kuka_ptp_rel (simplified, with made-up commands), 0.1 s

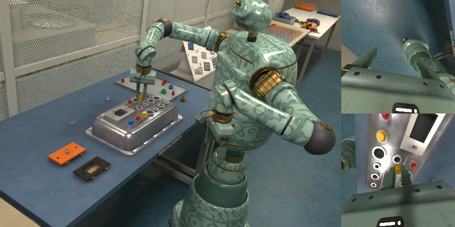R joints 101 29 -101 99 -116 98 -39, 466 -109 154, -1 -1 -100, 98 -20 -1, 16. L joints 136 94 -121 136 137 -123 85, 294 383 211, 0 0 -100, 0 -100 0, 110. Torso joints 364. Base. Camera 729 1237 839, -26 -84 -48, -97 21 15

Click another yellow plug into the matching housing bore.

R: PTP_REL {A1 -0.93, A2 -0.41, A3 -0.29, A4 -0.30, A5 -0.52, A6 -0.81, A7 0.59}
R: GRIP(0.0)
